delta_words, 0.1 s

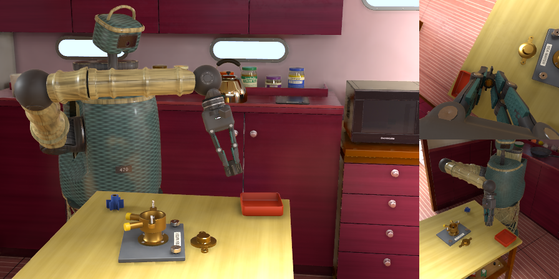R 58 424 1462, 29 92 -25, -96 27 -10, 19. Base. Camera 610, 0 24 97, 100 0 0

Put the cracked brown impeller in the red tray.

R right 42 down 7 away 36 tipaway 6 tipleft 7 close 19 B500500500
